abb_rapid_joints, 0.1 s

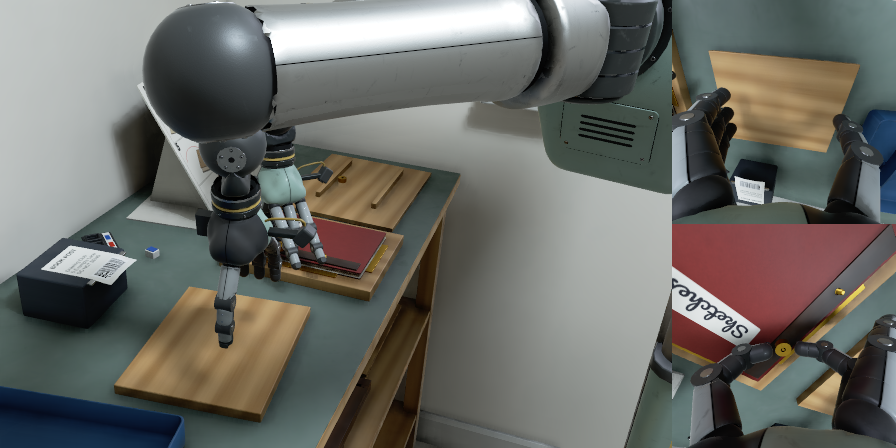R joints 90 -3 -126 65 -55 22 14, 540 27 39, -14 6 -99, -85 50 15, 22, tips 0 -21 129, 23 100 132, 0 19 130, -23 103 129. L joints 92 64 -111 120 -66 -7 72, 429 280 111, 4 -13 -99, -31 94 -13, 118, tips 0 69 145, 23 -67 147, 0 -67 147, -23 -67 147. Torso joints 815. Base. Camera -74 935 654, 44 -77 -46, -86 -51 5
T_ROB_R: MoveAbsJ [89.7,-3.4,-126.0,65.2,-55.1,22.5,13.7], vmax, fine, tool0;
T_ROB_R: g_MoveTo 22.4;
T_ROB_R: Set_thumb [0.0,-21.3,129.0];
T_ROB_R: Set_index [23.0,99.8,131.7];
T_ROB_R: Set_middle [0.0,18.8,130.1];
T_ROB_R: Set_ring [-23.0,102.6,129.2];
T_ROB_L: MoveAbsJ [92.1,63.6,-110.8,120.5,-65.6,-6.5,72.4], vmax, fine, tool0;
T_ROB_L: g_MoveTo 118.0;
T_ROB_L: Set_thumb [0.0,68.8,145.1];
T_ROB_L: Set_index [23.0,-67.1,146.5];
T_ROB_L: Set_middle [0.0,-66.8,146.7];
T_ROB_L: Set_ring [-23.0,-66.7,146.9];
Set_torso [814.8];
Set_base [0.0,0.0,0.0];

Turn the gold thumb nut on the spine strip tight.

T_ROB_R: MoveAbsJ [92.2,-9.6,-133.8,60.9,-53.1,31.6,-11.2], vmax, fine, tool0;
T_ROB_R: Set_thumb [0.0,-20.8,128.3];
T_ROB_R: Set_index [23.0,102.6,129.0];
T_ROB_R: Set_middle [0.0,18.9,130.0];
T_ROB_R: Set_ring [-23.0,102.4,129.9];
T_ROB_L: MoveAbsJ [92.6,63.8,-110.6,120.8,-66.1,-6.1,72.7], vmax, fine, tool0;
T_ROB_L: g_MoveTo 118.1;
T_ROB_L: Set_thumb [0.0,68.7,145.2];
T_ROB_L: Set_index [23.0,-66.9,146.2];
T_ROB_L: Set_middle [0.0,-66.9,146.6];
T_ROB_L: Set_ring [-23.0,-66.7,146.8];
Set_torso [810.6];
